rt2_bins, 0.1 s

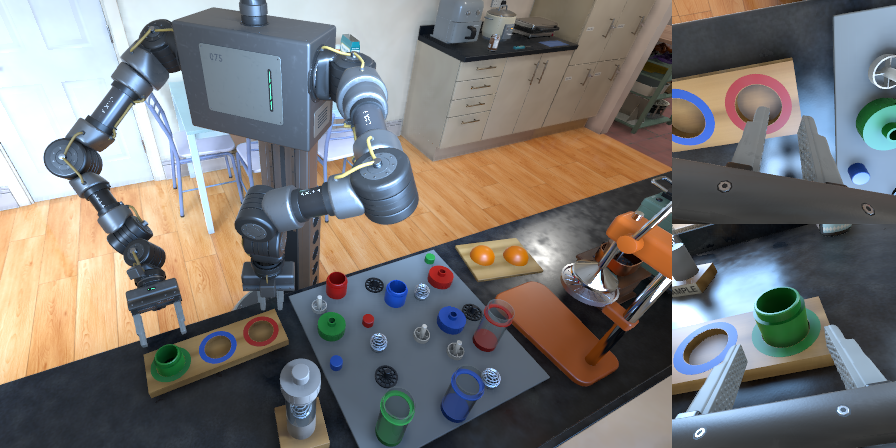R 587 11 55, 65 68 -35, 72 -69 0, 73. L 448 216 99, 0 0 -100, -39 92 0, 28. Base. Camera 945 514 835, -73 -22 -65, -34 94 5

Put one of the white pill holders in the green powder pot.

0 128 128 128 128 128 128 86 115 140 127 126 128 135 190 128 128 128
